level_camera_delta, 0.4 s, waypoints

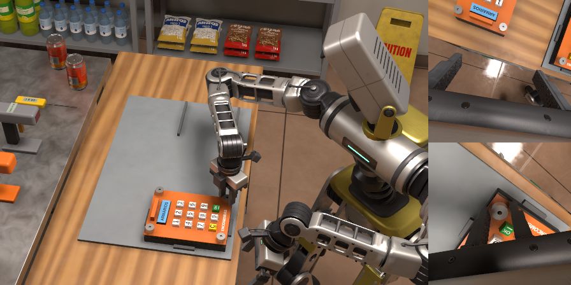R 83 1403 1197, 0 100 0, 65 0 -76, 31. L 117 1238 838, -43 90 1, 3 0 100, 110. Base. Camera 1472, 2 70 71, 100 -3 0

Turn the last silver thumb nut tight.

R500500500500421500487 L500500500 B500500500
